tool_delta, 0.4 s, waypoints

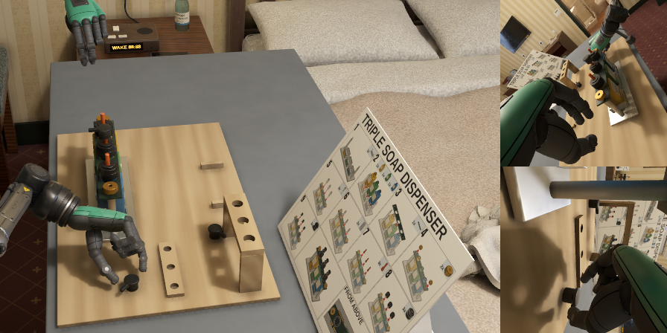R -177 865 928, 43 65 -62, 85 -6 53, 23, tips 15 21 124, 15 73 125, 6 44 74, -10 40 66, -21 39 60. L -327 699 1419, 18 95 -24, -36 29 89, 20, tips 15 -29 124, 24 -64 126, 6 -64 126, -10 -40 66, -22 -39 60. Base. Camera 902, 2 56 82, 100 -4 0

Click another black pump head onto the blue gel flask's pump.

R490501470500500500501t500499500i500500500m500500500l500500500 L500500500500500500501t500500501m500500500r500500500l501500500 B500500500
